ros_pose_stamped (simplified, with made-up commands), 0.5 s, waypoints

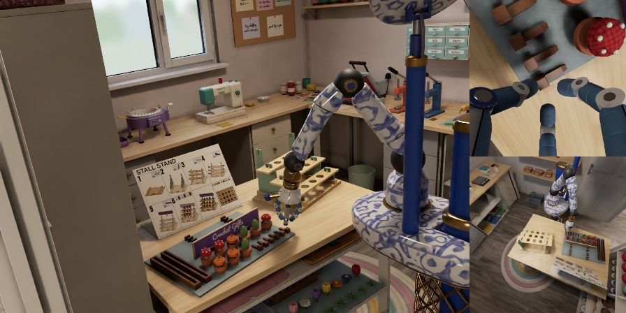R 357 317 868, 22 3 -97, 67 -73 13, 25, tips 0 -20 147, 18 10 147, -18 10 147. Base. Camera -791 1256 1661, 79 -51 -33, -57 -82 -10
pose: {position: {x: 0.3571, y: 0.3168, z: 0.8681}, orientation: {x: 0.924, y: 0.366, z: 0.110, w: 0.028}}
gripper: {position: 0.0249}
thumb: {thumb_x: 0.0000, thumb_y: -0.0204, thumb_z: 0.1467}
index: {index_x: 0.0176, index_y: 0.0102, index_z: 0.1466}
middle: {middle_x: -0.0178, middle_y: 0.0103, middle_z: 0.1468}
base: {forward: 0.0000, left: 0.0000, turn_left: 0.000}

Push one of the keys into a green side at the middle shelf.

pose: {position: {x: 0.3571, y: 0.3152, z: 0.8386}, orientation: {x: 0.931, y: 0.338, z: 0.132, w: 0.026}}
gripper: {position: 0.0251}
thumb: {thumb_x: 0.0000, thumb_y: -0.0209, thumb_z: 0.1468}
index: {index_x: 0.0174, index_y: 0.0102, index_z: 0.1467}
middle: {middle_x: -0.0180, middle_y: 0.0104, middle_z: 0.1469}
base: {forward: 0.0000, left: -0.0002, turn_left: 0.000}
